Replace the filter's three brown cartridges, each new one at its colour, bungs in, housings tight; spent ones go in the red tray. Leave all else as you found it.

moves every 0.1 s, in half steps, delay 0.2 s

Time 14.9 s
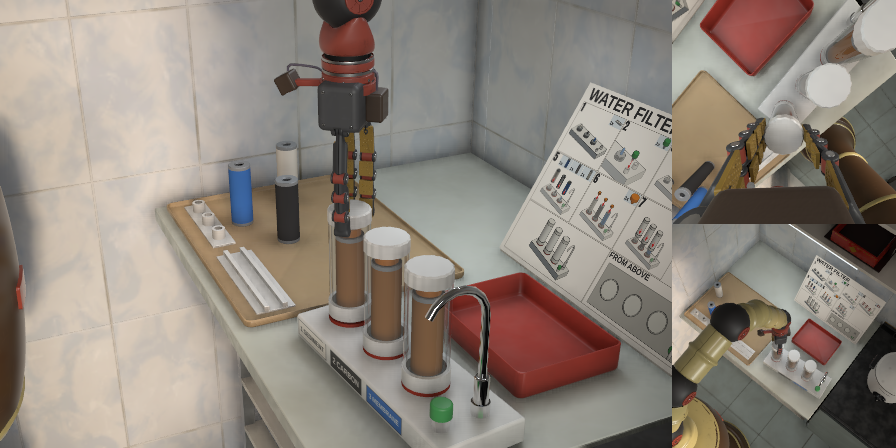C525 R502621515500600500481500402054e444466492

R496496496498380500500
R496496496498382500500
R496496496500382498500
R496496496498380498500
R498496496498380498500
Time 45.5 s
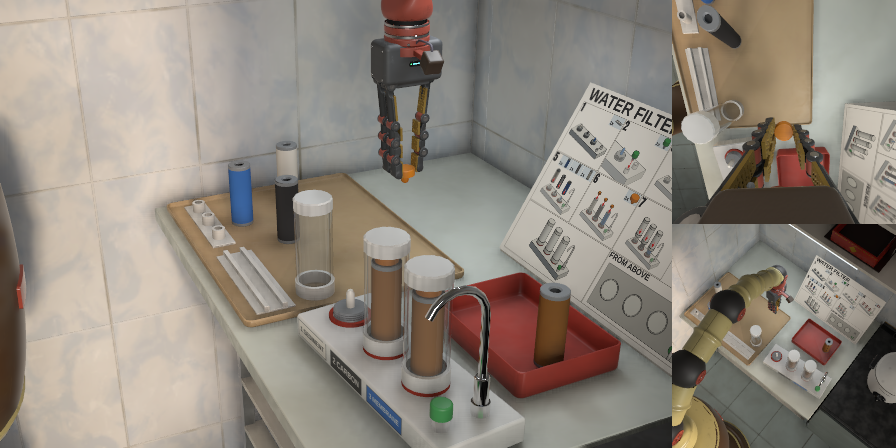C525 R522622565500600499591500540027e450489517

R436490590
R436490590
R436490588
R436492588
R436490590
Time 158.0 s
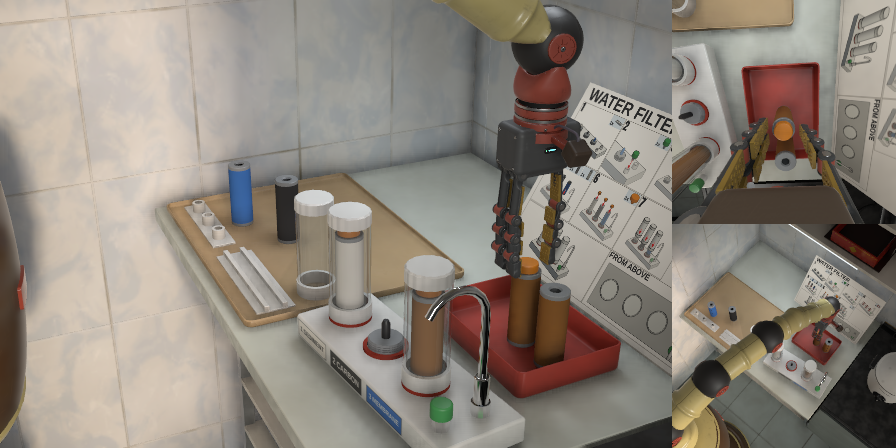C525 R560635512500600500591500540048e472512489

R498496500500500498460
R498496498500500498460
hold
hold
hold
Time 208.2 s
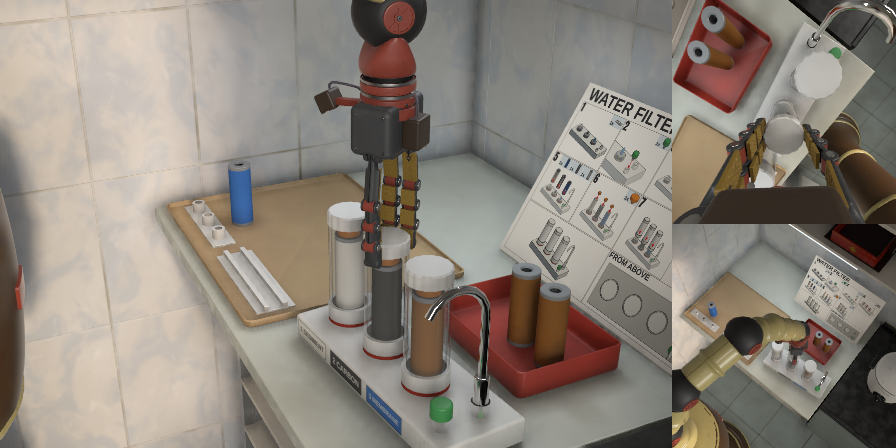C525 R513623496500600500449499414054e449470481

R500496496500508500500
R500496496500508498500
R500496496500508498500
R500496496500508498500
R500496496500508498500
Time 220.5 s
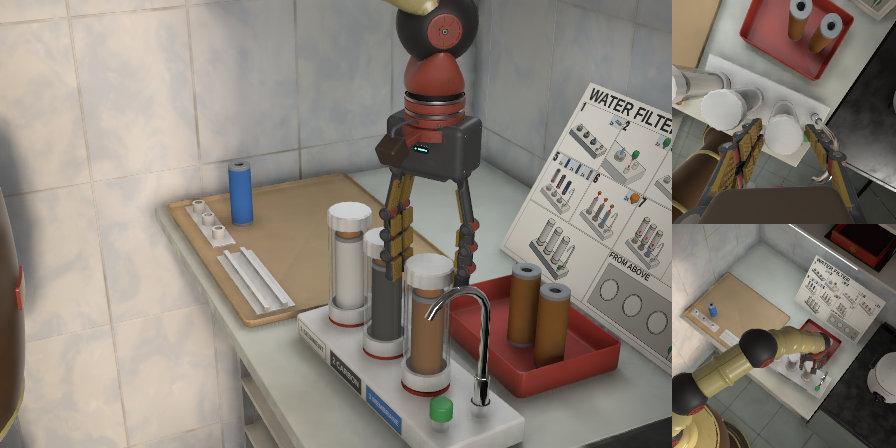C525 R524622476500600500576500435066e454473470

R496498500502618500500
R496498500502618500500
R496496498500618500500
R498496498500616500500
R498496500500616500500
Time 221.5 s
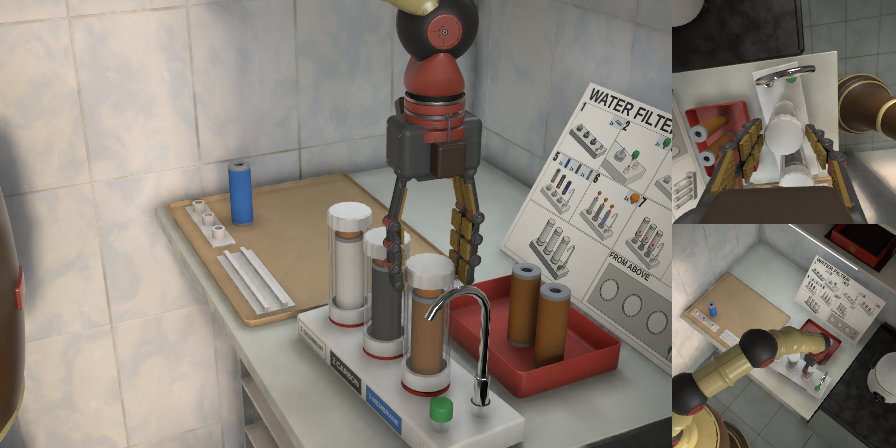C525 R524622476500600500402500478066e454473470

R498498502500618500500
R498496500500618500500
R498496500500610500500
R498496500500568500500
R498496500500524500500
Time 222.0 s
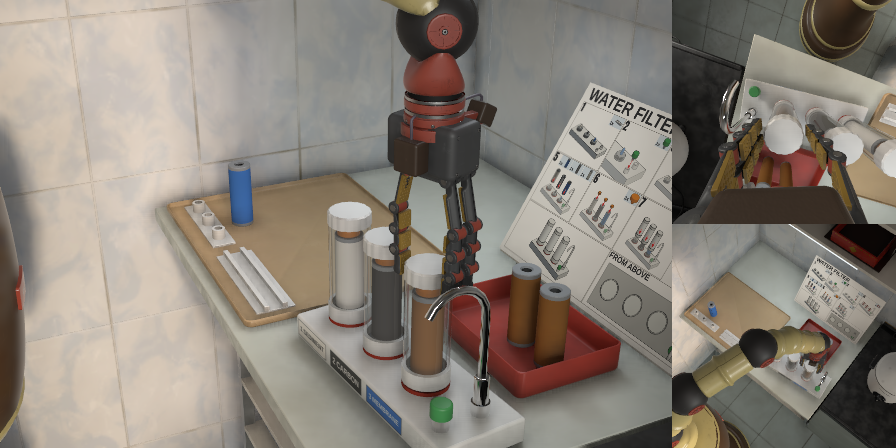C525 R524622476500600500436500577066e454473470

hold
hold
R498498500500496498460
R498498500500490498460
R496496500500478500460
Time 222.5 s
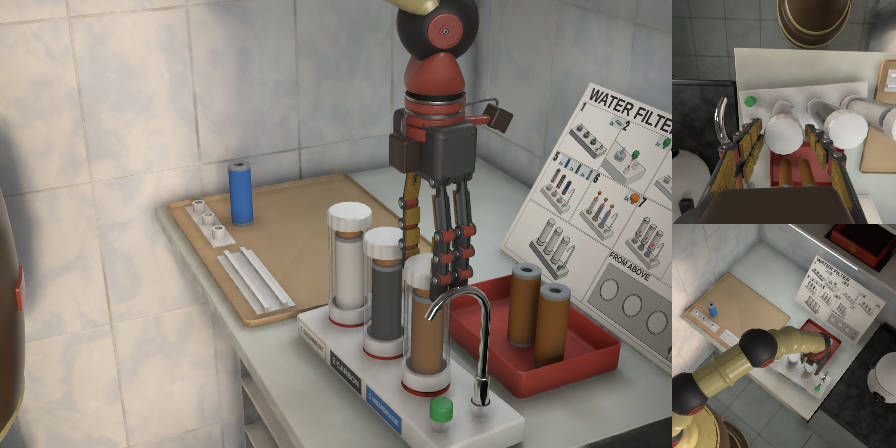C525 R524622476500600500453500588066e454473470

R496496500500462500500
R498496498500430500500
R498496498500400500460
R498496498500386500460
R496496500500382500490
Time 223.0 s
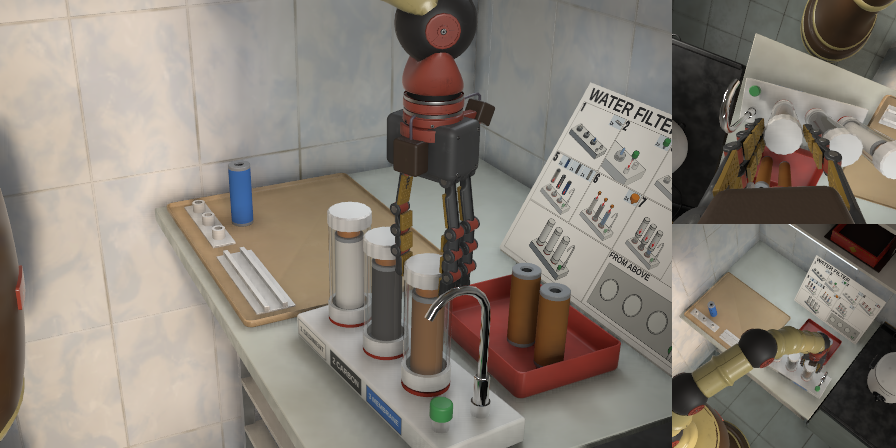C525 R524622476500600500421500561056e454473470

R498496500500380500490
R498496500500380500490
R496496498500382500500
R498496498500382500500
R498496498500380498500
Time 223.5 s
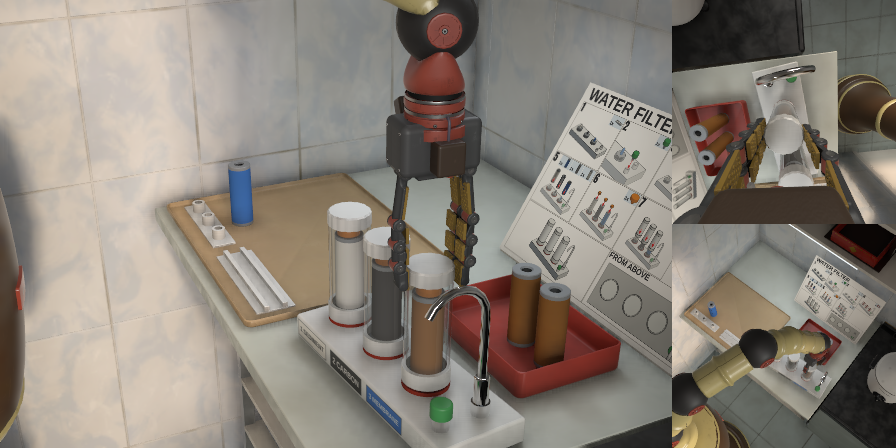C525 R524622476500600500410500456054e454473470

R498496498500380498500
R498496500500382498500
R498496500500382500500
R498496500500382500500
R498496500500382498500
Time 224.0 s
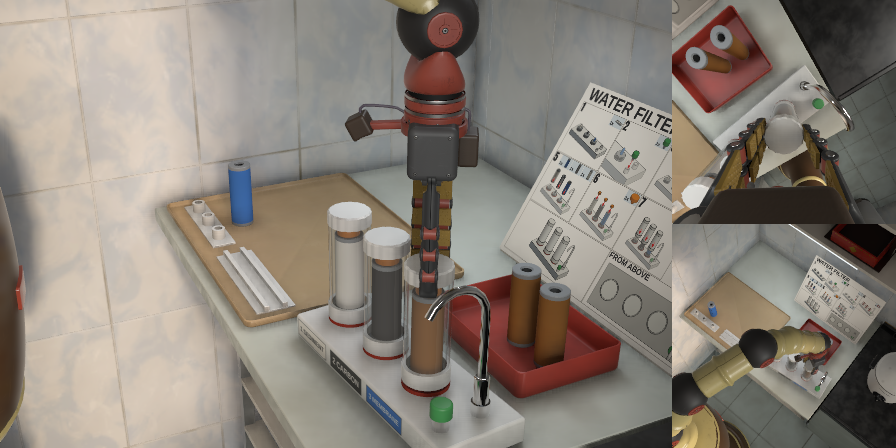C525 R524621476500600500499500400054e454473470

R498496500500380498500
R498496498500380500500
R498496500498382500500
R498496500498382498500
R498496500500380498500
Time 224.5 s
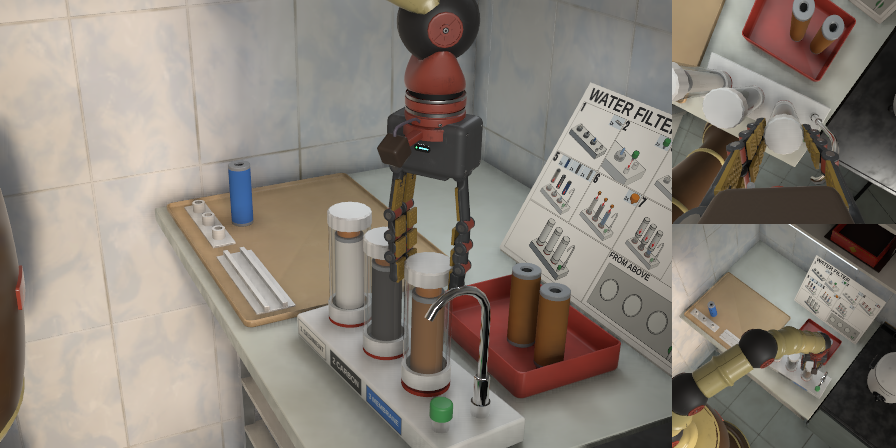C525 R524621476500600500589501455054e454473470

R498496500500380498500
R498496500500382498500
R498496500500382498500
R498496500500382498500
R498496500500390498500
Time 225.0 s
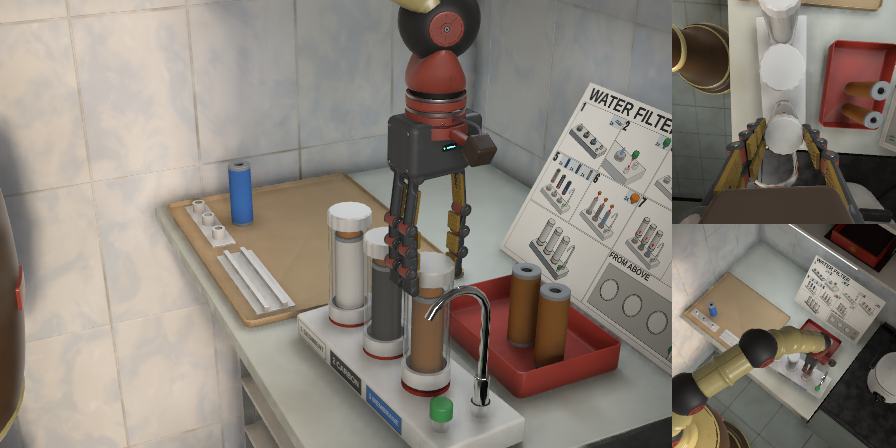C525 R524621476499600500580501560054e454473470

R498498500500430498500
R498498500500474498500
hold
hold
R498498500500504500515
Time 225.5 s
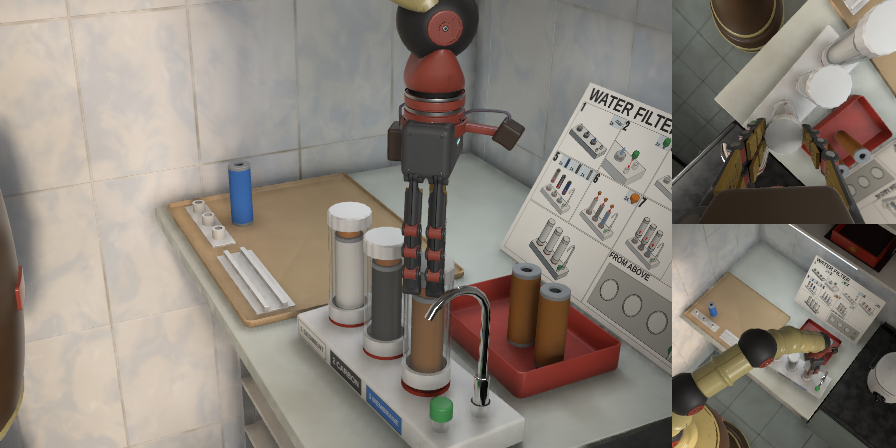C525 R524621476500600500528501596054e454473470

R498498500500508500512
R498498500500524500500
R498498500500544500500
R498496500500574498500
R498494498500602498500
R496496498502616500500
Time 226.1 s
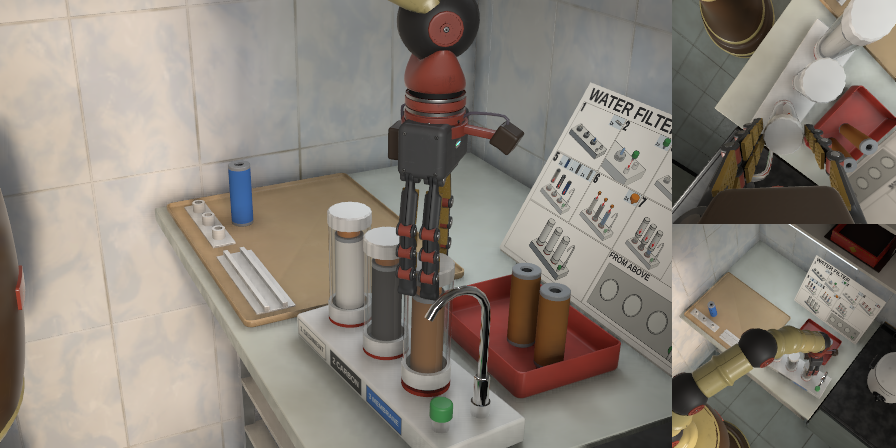C525 R524621477499600500545501590066e454473470

R496496498502618500500
R498498498500618500500
R500496500500618500500
R498498500500618500500
R498496500500618500500
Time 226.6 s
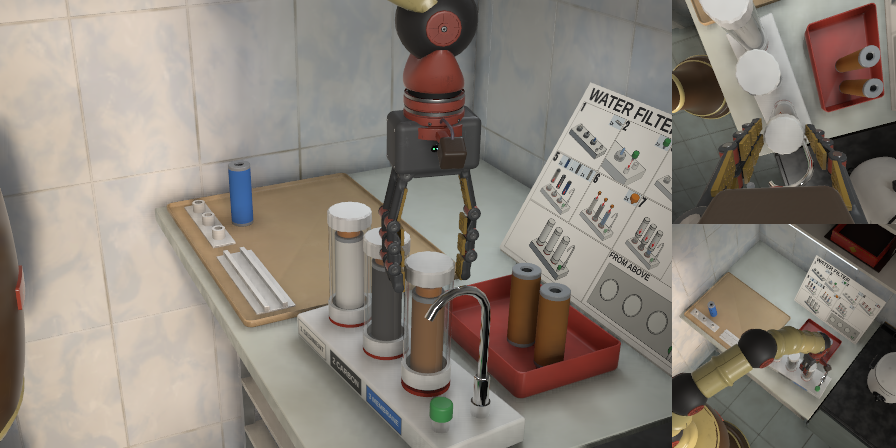C525 R524621476500600500600500507066e454473470

R496496498502618500500
R496496498502618500500
R496498498500618500500
R498498500500618500500
R498496500500618500500
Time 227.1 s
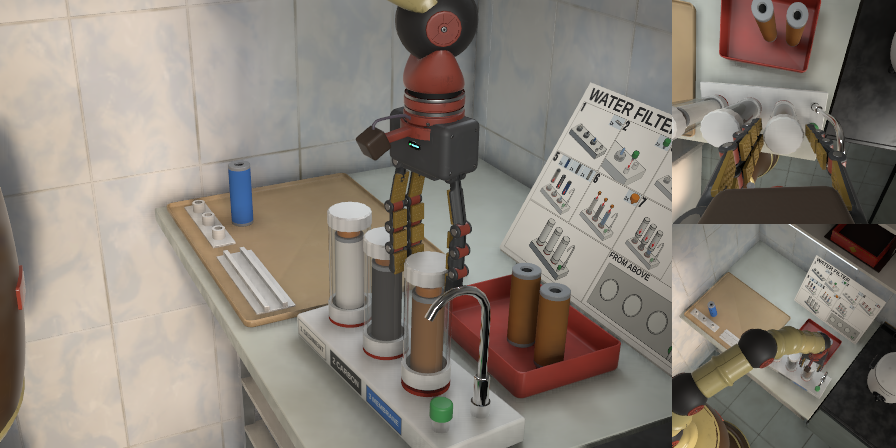C525 R524621476500600500551500414066e454473470

R498496500502618500500
R496496500502618500500
R496496500500618500500
R498496500500618500500
R498498500502618500500
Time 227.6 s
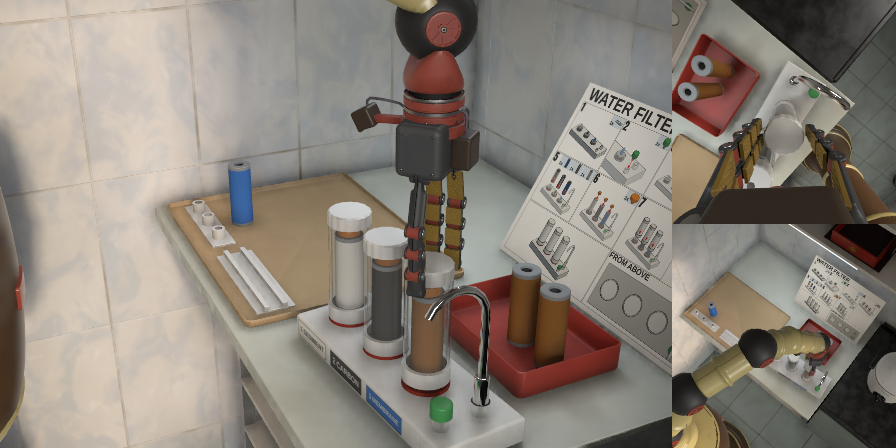C525 R524621476500600500446500416066e454473470

R496498500502618500500
R496496500500618500500
R498496500500618500500
R498496500500618500500
R498496500500618500500
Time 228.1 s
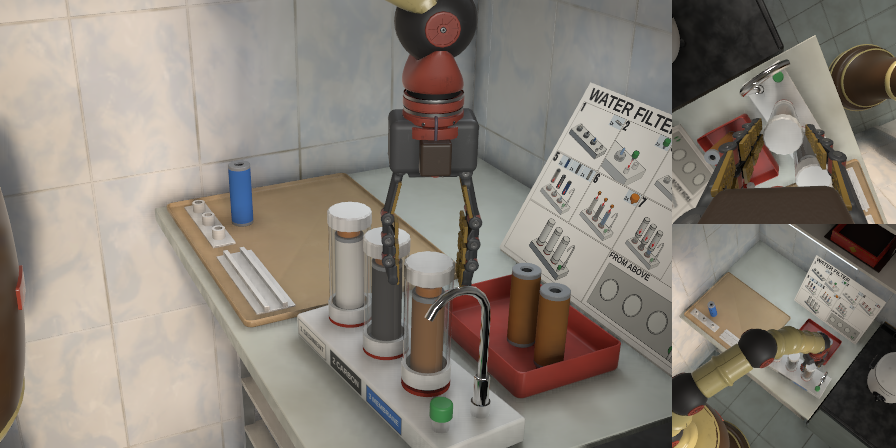C525 R524621476500600500401500511066e454473470

R498496500500610500500
R498498500500568500500
R498498500500524500500
hold
hold
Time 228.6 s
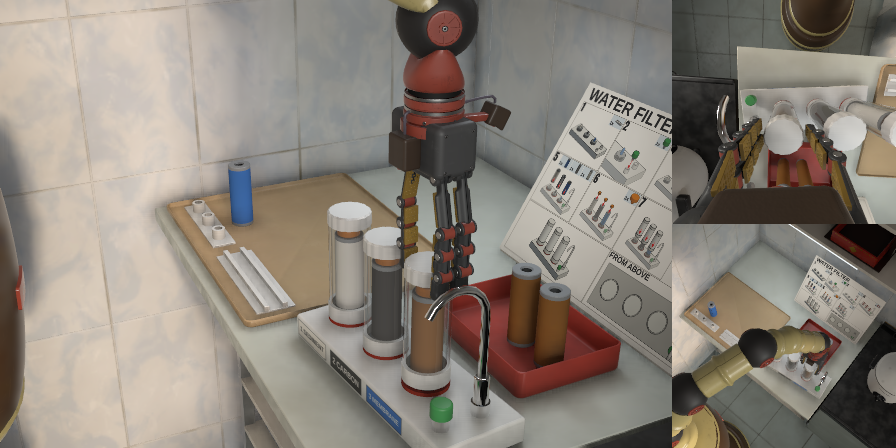C525 R524621476500600500452500588066e454473470

R498496500500496498460
R498496500500490498460
R498496500500478500460
R498496498500462500500
R498496498500430500500
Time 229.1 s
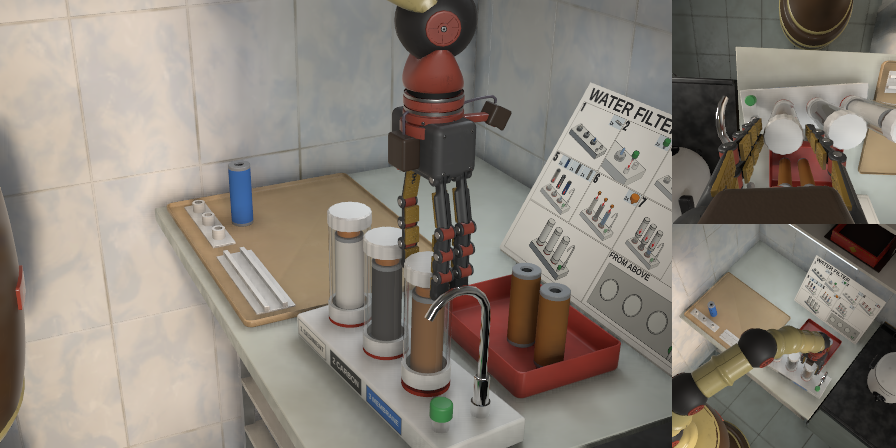C525 R524621477500600500451500587066e454473470

R496496498500400500460
R496496500500384500460
R496496498500380500490
R496496498500382500490
R498496498500382500490
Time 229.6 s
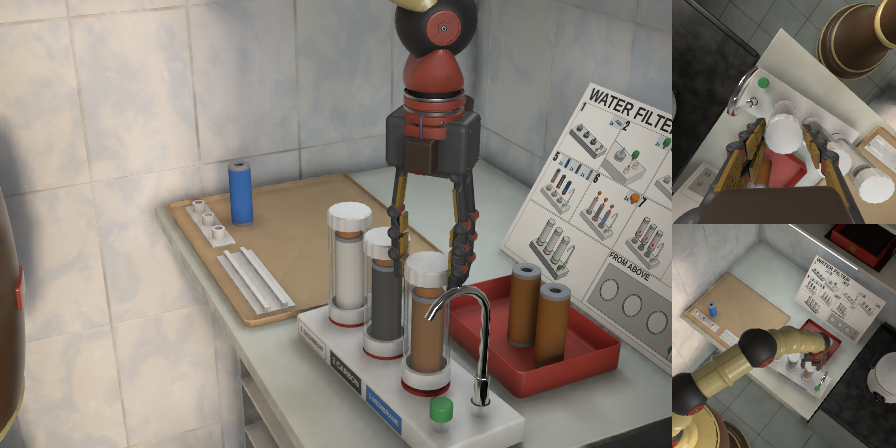C525 R524621476500600500405500532054e454473470

R498496498500380500500
R498496498500380500500
R498496498500382500500
R498496498500382500500
R498496498500382498500
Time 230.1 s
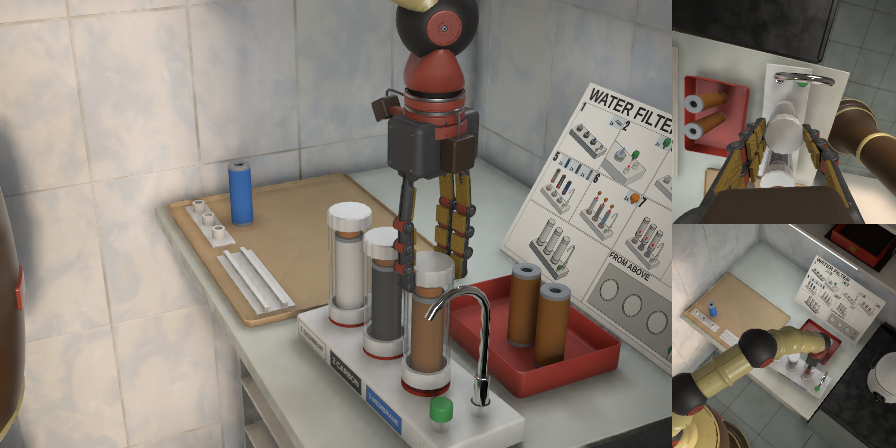C525 R524621476500600500429500429054e454473470

R498496498500382498500
R498496498500380498500
R498496498500380498500
R498496500500382498500
R498496500498382498500
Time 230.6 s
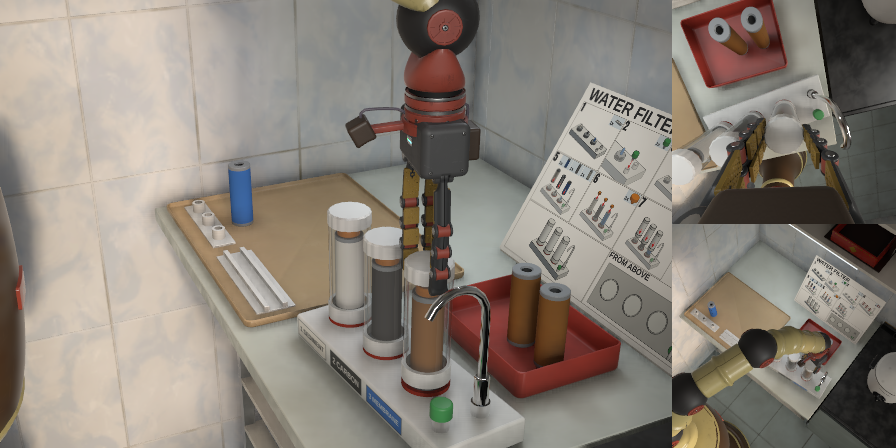C525 R524621476500600500532500405054e454473470

R500496500498380498500
R500496500498380498500
R498496500498382498500
R498496500500382498500
R498496500500382498500
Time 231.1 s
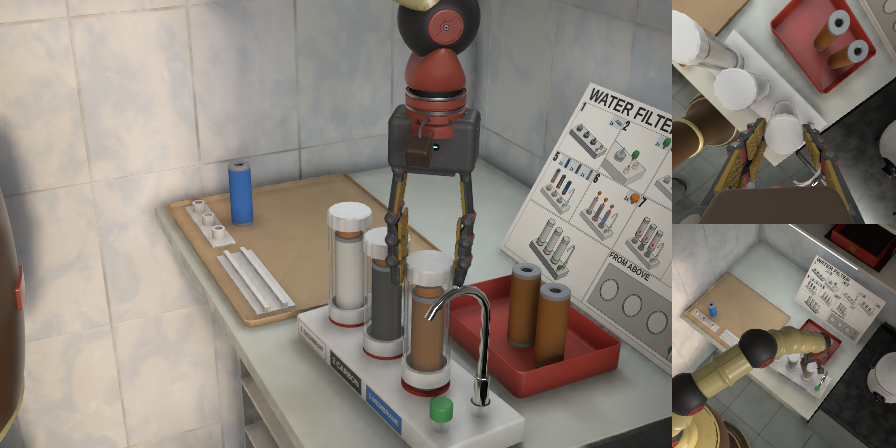C525 R524621476499600500599501487054e454473470

R498496500500380498500
R498496500500380498500
R498496500500390498500
R498498500500432498500
R498498500500476498500
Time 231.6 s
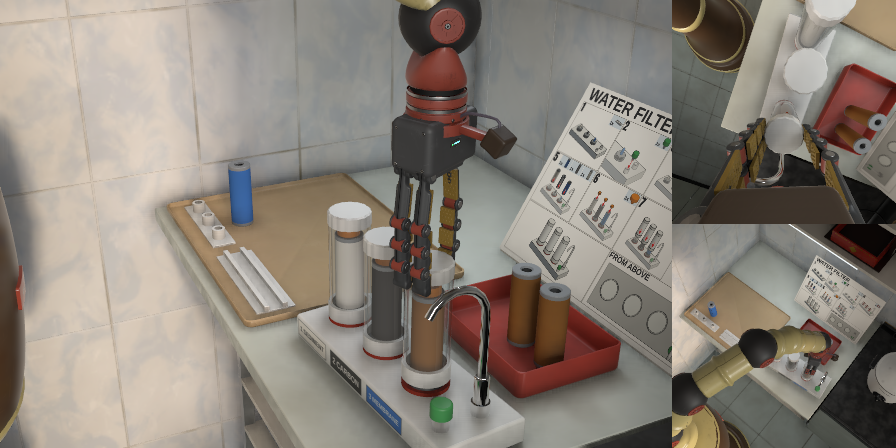C525 R524620476499600500555501583054e454473470

R498498500500496498500
hold
R498498500500500498515
R498498500500502498512
R498498500502508498500
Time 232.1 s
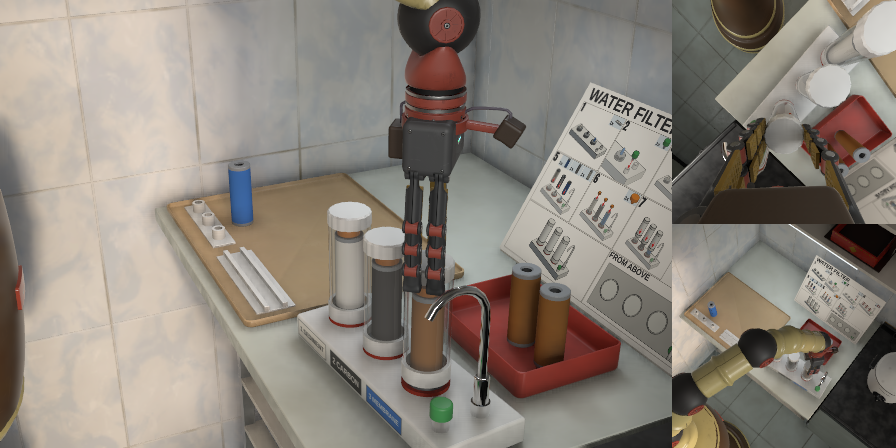C525 R524620476499600499528501596054e454473470

R498498500502524498500
R498498500500544498500
R496496500500572500500
R496496500502598500500
R498496498502610500500
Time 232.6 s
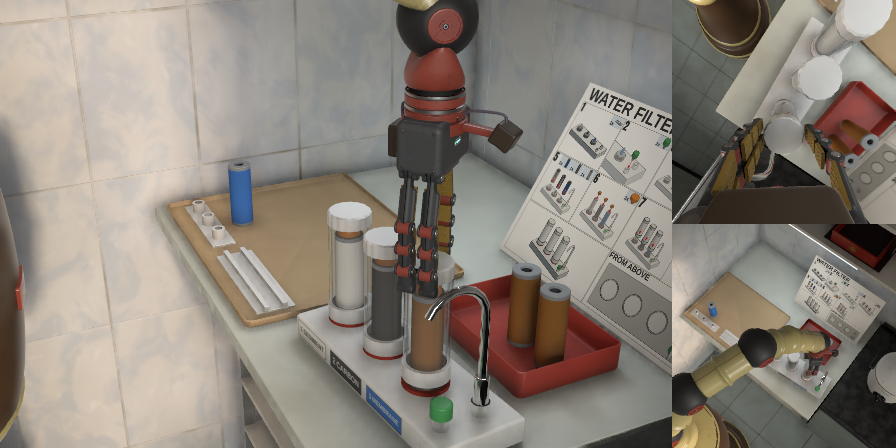C525 R524621477500600499550501586066e454473470

R498496498500612500500
R498496498500610500500
R498498500500610500500
R498498500500612500500
R498496500500612500500
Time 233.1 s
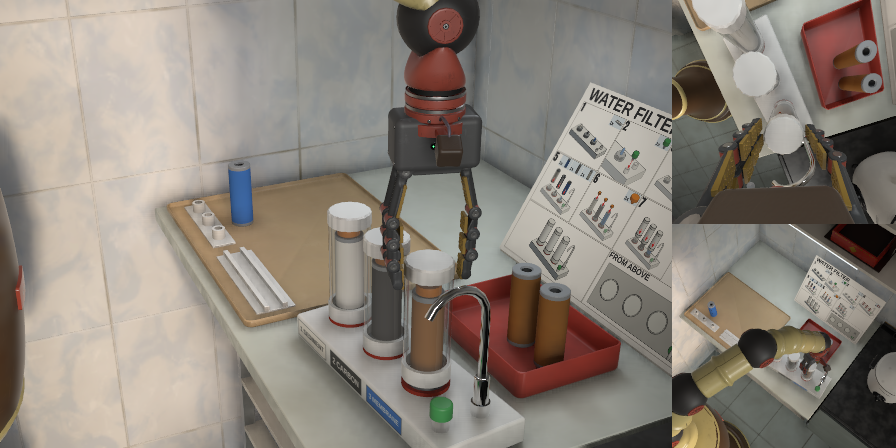C525 R524620476500600500600500502066e454473470

R498496498500610500500
R498496498500610500500
R496496498500612500500
R496496500500612500500
R496496500500612500500
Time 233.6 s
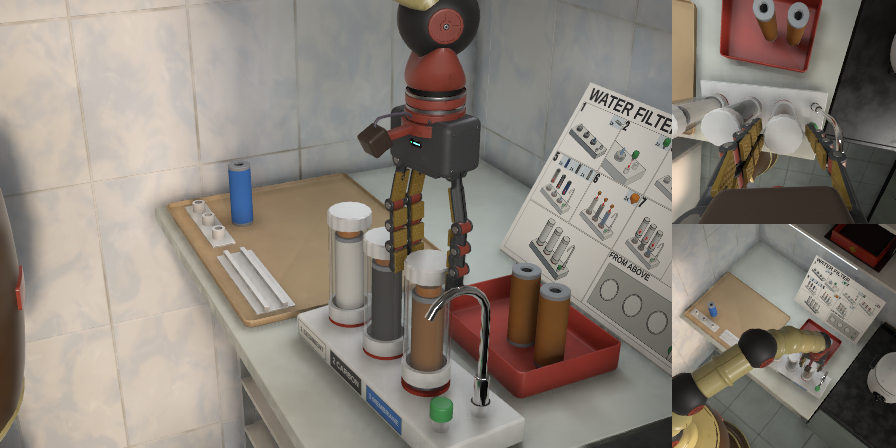C525 R524621476500600500552500415066e454473470

R498498500502610500500
R498498500502610500500
R496496498500612500500
R496496498500612500500
R498496500500604500500
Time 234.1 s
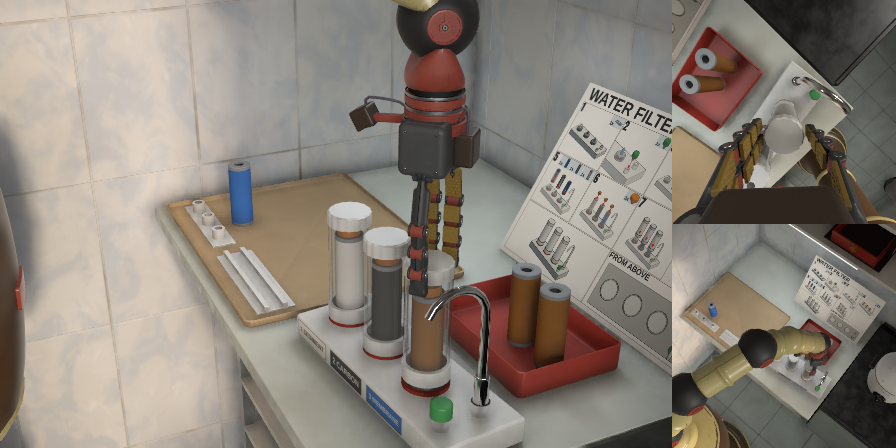C525 R524621476500600500452500412066e454473470

R498498500500564500500
R498496500500522500500
hold
hold
R496498500500496500460
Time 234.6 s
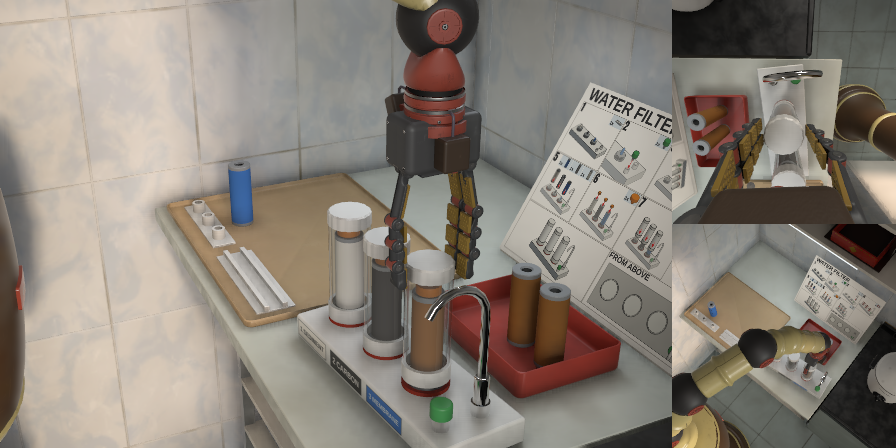C525 R524620476500600500411500455066e454472470

R496498500500490500460
R498496500500478500460
R498496500500464498500
R498496500500434498460
R498496500500404500460
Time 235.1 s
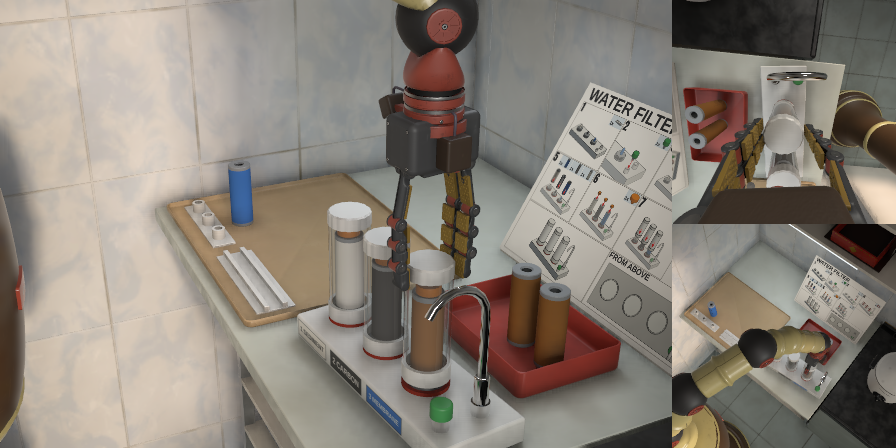C525 R524620476500600500417500444059e454472470

R498496500500390500490
R498496500500388500490
R498496500498386500490
R498496500498386500500
R498496500498388500500
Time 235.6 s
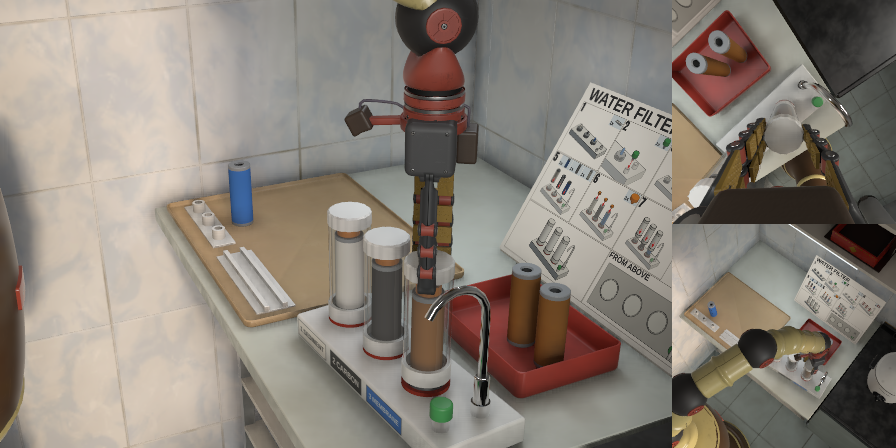C525 R524620476500600500494500400054e454472470

R498496500498388500500
R498496500498388500500
R498496500498388498500
R498496500498388498500
R498494500498388498500
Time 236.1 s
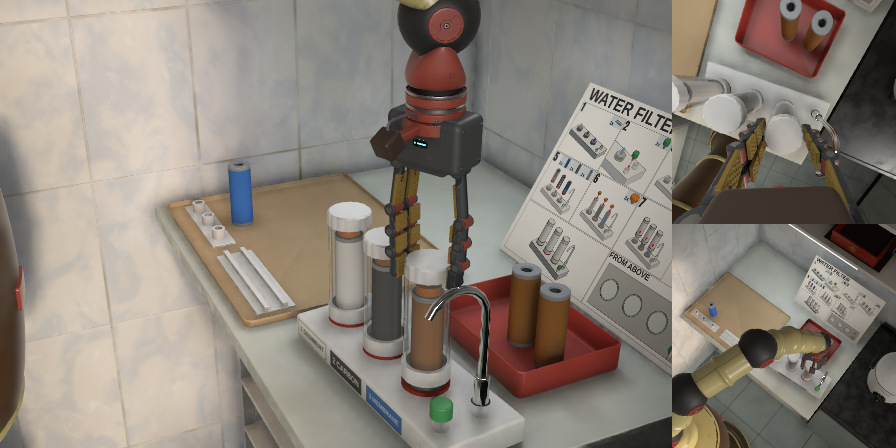C525 R524620476499600500584501445054e454472470

R498494500500388498500
R498494500500388498500
R496494500500388498500
R496494500500388498500
R496492500500388498500
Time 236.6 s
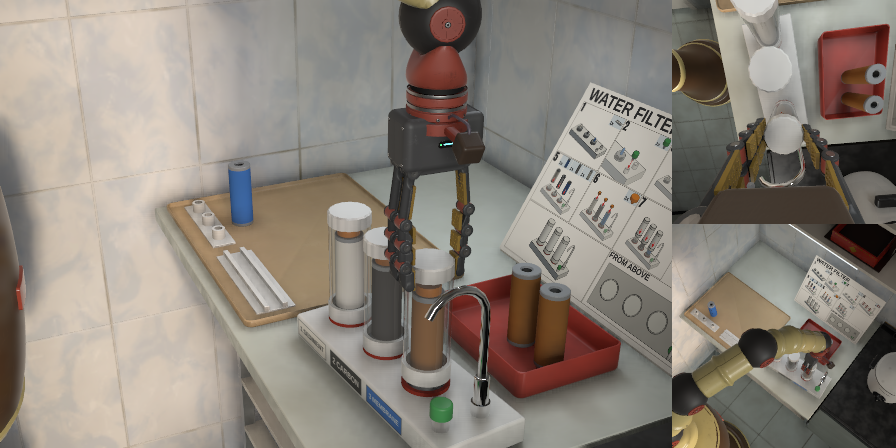C525 R524620476499600500589501545054e454472470

R496492500500396498500
R496492500500434498500
R496492500500476498500
hold
hold
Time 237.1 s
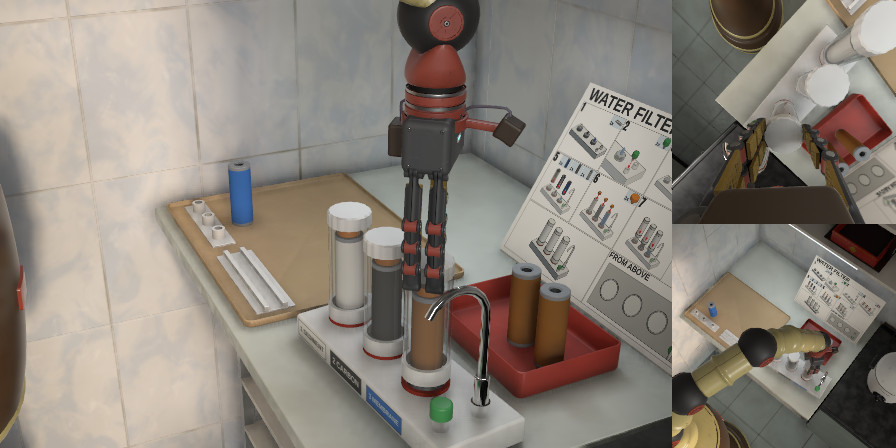C525 R524620476500600499528501596054e453472470

R496494500
R496496500
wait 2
R498496500502504500514
R498496500502510500512
R498496500502524498500
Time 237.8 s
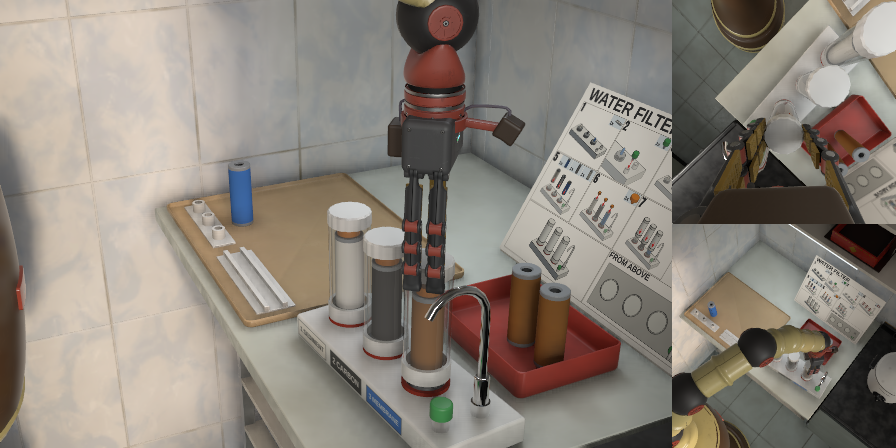C525 R524620476500600499528501596054e453472470

R498496500502542498500
R496496500502574500500
R496498500500600500500
R498498498500612500500
R498498500500614500500
